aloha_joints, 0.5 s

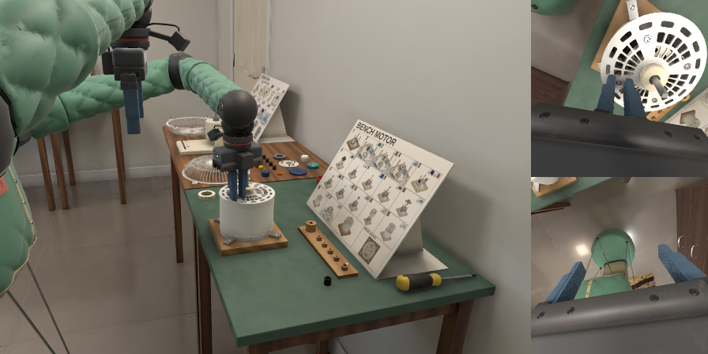R joints 127 54 -86 132 -51 100 -98, 454 -184 369, 0 0 -100, 0 -100 0, 110. L joints 104 30 -96 112 101 -86 -167, 663 -12 138, 0 0 -100, 93 37 0, 14. Torso joints 515. Camera 511 -948 540, 21 91 -35, 98 -22 3
[1.810, 0.516, -1.676, 1.958, 1.763, -1.506, -2.910, 0.13, 2.221, 0.949, -1.509, 2.304, -0.894, 1.738, -1.716, 1.00, 0.515]

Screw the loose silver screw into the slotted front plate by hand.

[1.854, 0.514, -1.722, 1.962, 1.785, -1.464, -2.148, 0.13, 2.220, 0.949, -1.509, 2.305, -0.894, 1.738, -1.716, 1.00, 0.516]
